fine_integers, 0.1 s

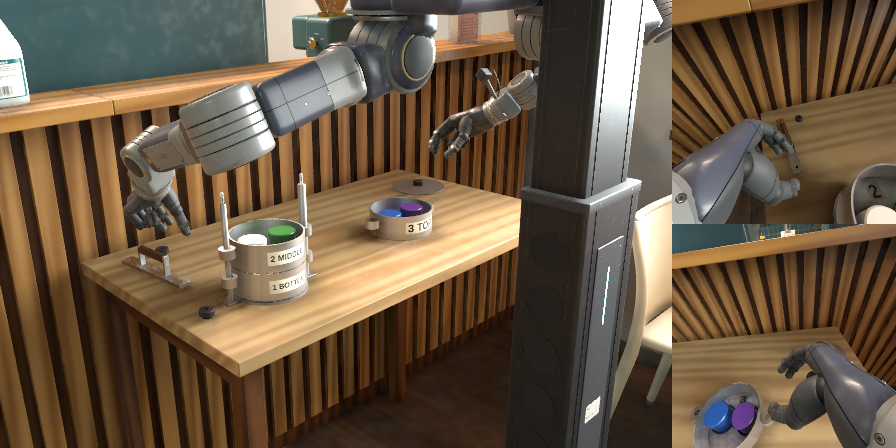R 412 -317 165, 19 65 -74, 95 -31 -2, 44, tips 15 17 124, 24 77 126, 6 76 125, -10 40 66, -22 39 59. L 478 367 140, 5 -46 -88, -99 -12 0, 44, tips 15 -17 124, 24 -76 125, 6 -77 125, -10 -40 66, -22 -39 59. Base. Camera -628 965 579, 70 -63 -34, -68 -74 -2
41153,-31743,16465,-20892,-15122,-7954,4405,1491,1748,12401,2377,7683,12579,642,7625,12501,-985,4040,6603,-2160,3924,5938,47837,36680,13954,20726,-18440,5116,4438,1494,-1709,12424,2351,-7640,12508,611,-7654,12512,-990,-4033,6600,-2165,-3896,5912,0,0,0

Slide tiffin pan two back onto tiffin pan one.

41765,-29882,16729,-20242,-15616,-7835,4414,1499,1786,12405,2374,7688,12577,636,7582,12500,-988,4047,6589,-2140,3924,5940,47843,36663,13954,20724,-18437,5118,4451,1501,-1708,12425,2348,-7646,12505,606,-7686,12506,-992,-4039,6614,-2145,-3889,5905,0,5,3
